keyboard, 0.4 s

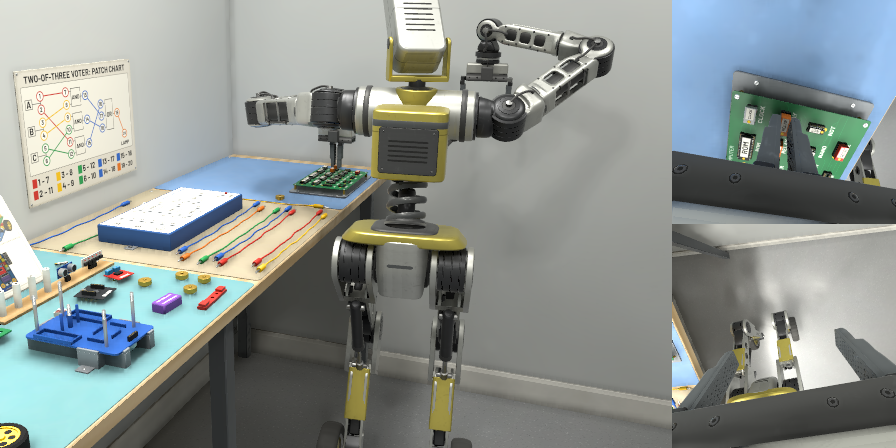R 422 270 1958, 1 100 0, 98 -1 -19, 110. L 11 492 2185, 0 100 0, 95 0 -31, 9. Base. Camera 536, 1 30 95, 100 -2 0

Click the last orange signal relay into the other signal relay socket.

L> f9 x9
